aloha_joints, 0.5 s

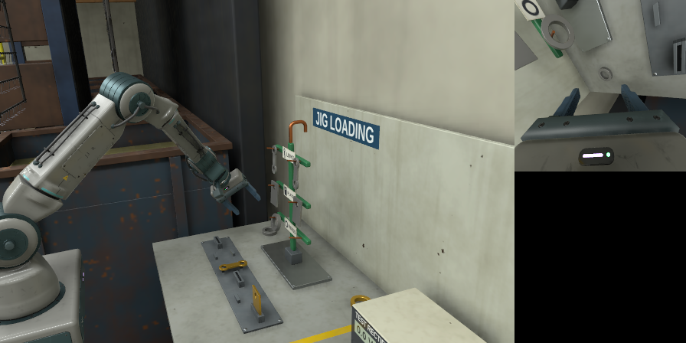R joints -12 44 23 96 97 -27 27, 680 269 138, 62 6 -79, -75 36 -56, 78. Torso joints 587. Base. Camera 274 -911 639, 34 89 -30, 93 -37 -5
[-0.204, 0.768, 0.403, 1.668, 1.686, -0.469, 0.465, 0.71, 0.587, 0.000, 0.000, 0.000]

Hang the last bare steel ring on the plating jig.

[-0.202, 0.953, 0.428, 1.383, 1.983, -0.497, 0.934, 0.71, 0.587, 0.000, 0.000, 0.000]
